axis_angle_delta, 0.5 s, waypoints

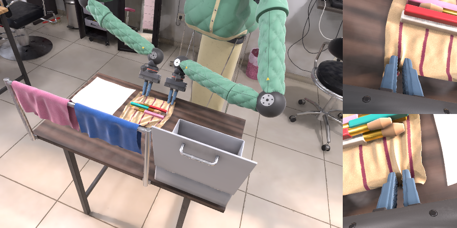R 518 -96 777, 55 17 -82, 28 -96 0, 10. L 477 48 777, 55 16 -82, 28 -96 0, 10. Camera 1330 587 1653, -62 -38 -69, -60 80 10

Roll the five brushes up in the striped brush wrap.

right position: 0.0 0.0 -0.2; rotation: -0.89 0.37 0.28 0.3; gripper: 0.3
left position: 0.0 0.1 -0.2; rotation: 0.35 0.93 -0.08 0.6; gripper: 0.2
